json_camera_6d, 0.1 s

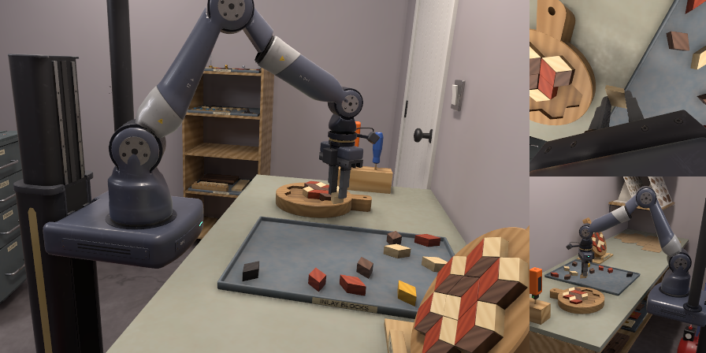R 185 38 1044, -3 96 27, 51 25 -82, 28. Base. Camera 404, 4 -96 -27
{"arm": {"position": [0.185, 0.038, 1.044], "rotation": [0.858, -0.112, 0.500, 0.512, 0.246, -0.823], "gripper": 0.028}, "base": [0.000, 0.000, 0.000]}

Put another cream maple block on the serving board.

{"arm": {"position": [0.167, 0.024, 1.094], "rotation": [0.816, -0.127, 0.565, 0.577, 0.245, -0.779], "gripper": 0.001}, "base": [0.000, 0.000, 0.000]}
